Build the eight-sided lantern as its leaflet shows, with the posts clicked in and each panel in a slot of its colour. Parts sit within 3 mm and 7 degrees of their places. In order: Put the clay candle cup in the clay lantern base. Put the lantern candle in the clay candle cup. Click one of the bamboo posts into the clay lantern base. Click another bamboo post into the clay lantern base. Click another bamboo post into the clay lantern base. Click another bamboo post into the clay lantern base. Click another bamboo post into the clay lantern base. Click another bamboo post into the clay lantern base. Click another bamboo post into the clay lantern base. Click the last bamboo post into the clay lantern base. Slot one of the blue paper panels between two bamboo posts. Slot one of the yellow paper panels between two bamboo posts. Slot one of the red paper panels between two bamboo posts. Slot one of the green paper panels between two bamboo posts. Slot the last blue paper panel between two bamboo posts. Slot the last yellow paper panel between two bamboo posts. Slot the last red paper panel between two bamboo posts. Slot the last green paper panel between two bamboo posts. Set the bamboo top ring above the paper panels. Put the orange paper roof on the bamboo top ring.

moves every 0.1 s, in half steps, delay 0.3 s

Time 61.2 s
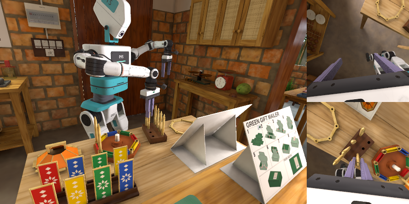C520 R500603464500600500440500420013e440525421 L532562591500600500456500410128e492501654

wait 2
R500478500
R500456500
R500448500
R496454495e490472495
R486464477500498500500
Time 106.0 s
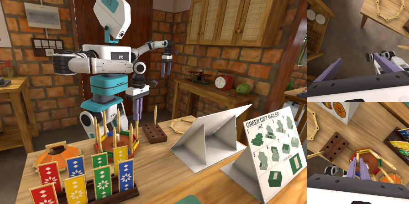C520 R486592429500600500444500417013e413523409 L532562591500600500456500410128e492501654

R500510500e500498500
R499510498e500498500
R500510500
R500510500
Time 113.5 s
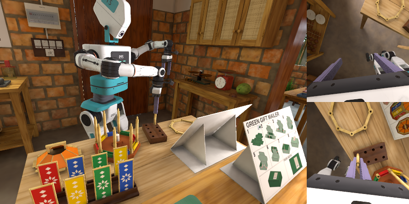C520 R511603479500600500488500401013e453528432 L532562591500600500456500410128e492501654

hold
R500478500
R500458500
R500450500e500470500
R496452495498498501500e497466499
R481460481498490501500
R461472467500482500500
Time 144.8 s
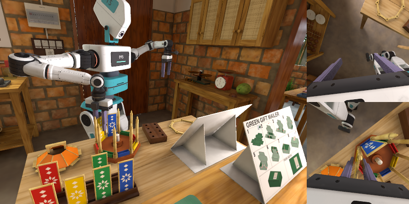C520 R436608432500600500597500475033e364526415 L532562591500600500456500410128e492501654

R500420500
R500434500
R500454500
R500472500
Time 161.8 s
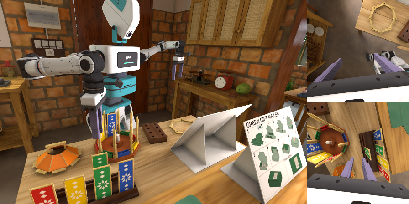C520 R453585375500600501512501401033e386528403 L553562568500600500447500415128e520500635

R509512476500478500500
R505506484500486500500
R503504491498492501500
R503502495
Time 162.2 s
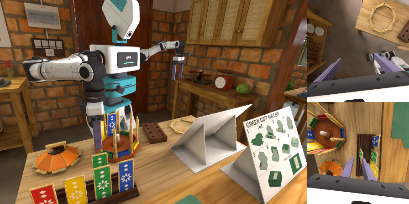C520 R457589366500600501538501407033e391529402 L553562568500600500447500415128e520500635

hold
hold
hold
hold
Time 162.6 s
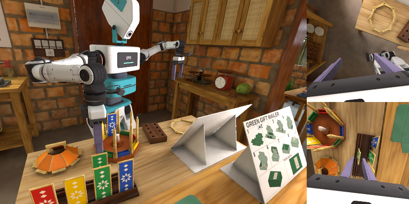C520 R457590365499600500541500409033e392530401 L553562568500600500447500415128e520500635

R500516500
R498534501
R498550501
R500560500
R500564500
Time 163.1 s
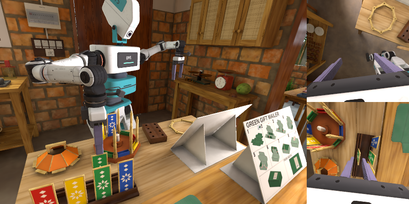C520 R457593365499600500541500409033e392531402 L553562568500600500447500415128e520500635

R500564500
R500560500499498498500e504508499
R500556500
R500538500
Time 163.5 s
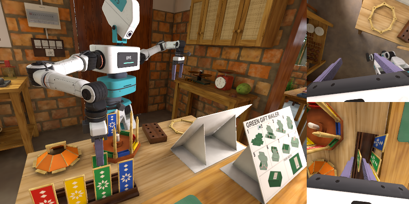C520 R457607365499600500541500409033e392534402 L553562568500600500447500415128e520500635

R500524500
R500510500
R500504500
hold
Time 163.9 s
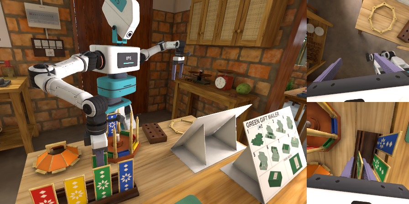C520 R457616365500600500542500409033e393535402 L553562568500600500447500415128e520501635

R500500500500500500468
hold
hold
hold
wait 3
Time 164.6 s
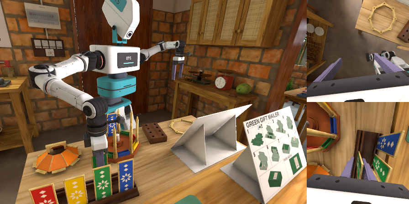C520 R457617365500600500542500409024e393536402 L553562568500600500447500415128e520501635

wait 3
R500478500
R500454500
R499428503500502500500
R500410506502504499500
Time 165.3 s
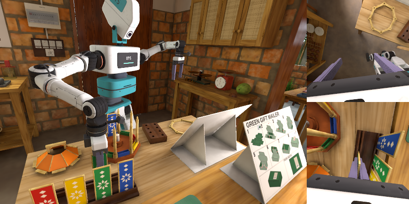C520 R457615365500600500542500409005e393535402 L553562568500600500447500415128e520501635

R498400513503508501500
R497400522501512502500
R497404535501518502500
R497412547501524502500
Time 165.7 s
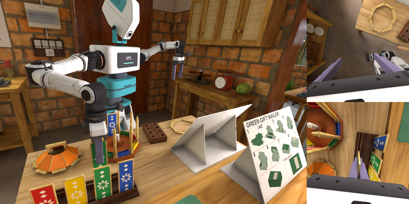C520 R457599366501600500540500408005e390531402 L553562568500600500447500415128e520501635

R494426559500530500500
R493442566502534499500
R493458568503536501500
R493472568503536501500
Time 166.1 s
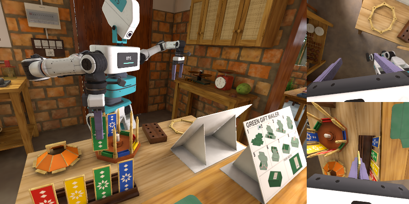C520 R456576376500600499522499402005e387527403 L553562568500600500447500415128e520501635

R495482567502536499500
R494490565503536501500
R496496556503530501500
R496500544502522499500
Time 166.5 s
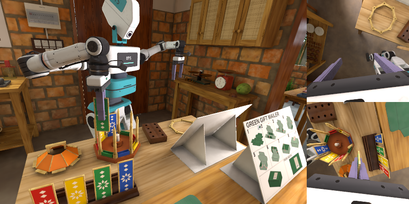C520 R454569390500600499497499400005e383525404 L553562568500600500447500415128e520501635

R497500528502514499500
R499500517502508499500
R501502508
hold
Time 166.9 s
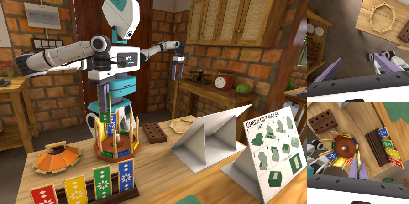C520 R453568401500600500477500403005e382525404 L553562568500600500447500415128e520501635

hold
R500500500
hold
hold
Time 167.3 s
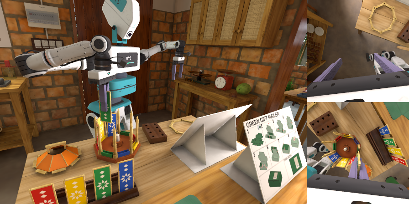C520 R453569402500600500475500403005e382525404 L553562568500600500447500415128e520501635

R502518499
R502540499499502503500
R502562499
R502580499
R498590501
R497592499500500500500
